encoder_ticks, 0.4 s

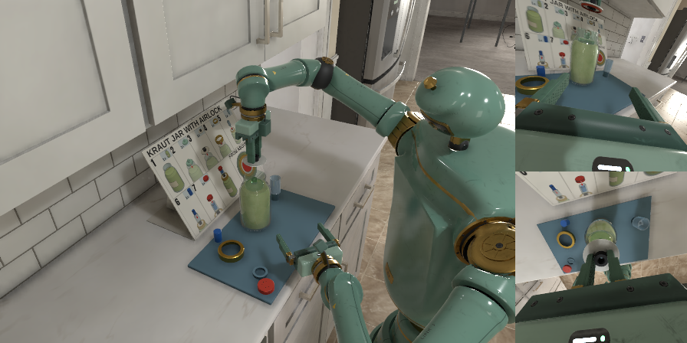R joints 125 40 -100 91 -110 120 -141, 500 -221 1161, 0 0 -100, -50 -87 0, 23. L joints 69 38 -101 124 114 27 108, 381 -64 1012, 34 -94 0, -94 -34 0, 110. Torso joints 328. Base. Camera 492 724 1730, 0 -84 -55, -100 1 -2
3467,2506,909,3081,792,3419,442,23,2831,2483,895,3464,3346,2359,3282,110,328,0,0,2048

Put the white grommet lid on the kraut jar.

3436,2513,912,3099,785,3388,468,11,2831,2483,895,3463,3346,2359,3282,110,328,0,0,2048
